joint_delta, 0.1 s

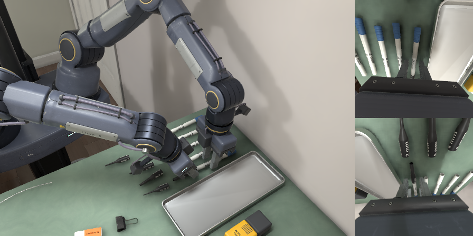R joints -28 71 14 55 -13 47 -41, 556 228 24, 8 46 -88, -98 18 0, 30. L joints 16 44 12 72 -25 66 -96, 567 292 22, -2 -10 -99, 99 -17 0, 28. Torso joints 501. Camera 947 -128 728, -56 45 -70, 64 77 -1

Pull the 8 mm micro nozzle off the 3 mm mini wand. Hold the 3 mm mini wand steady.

R502506499501499493498500 L502506499502498491500500
